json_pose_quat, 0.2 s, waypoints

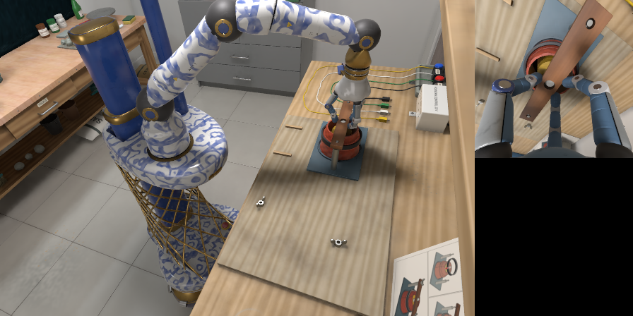R 507 341 983, -3 -1 -100, 94 34 -3, 34, tips 0 -29 147, 17 14 145, -18 14 144. Base. Camera 814 -357 1572, -54 46 -70, 73 68 -12
{"arm": {"position": [0.507, 0.341, 0.983], "rotation": [0.008, -0.573, -0.820, 0.012], "gripper": 0.034, "thumb": [0.000, -0.029, 0.147], "index": [0.017, 0.014, 0.145], "middle": [-0.018, 0.014, 0.144]}, "base": [0.000, 0.000, 0.000]}

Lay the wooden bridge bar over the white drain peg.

{"arm": {"position": [0.508, 0.341, 0.974], "gripper": 0.019, "thumb": [0.000, -0.026, 0.146], "index": [0.016, 0.013, 0.144], "middle": [-0.017, 0.013, 0.143]}}
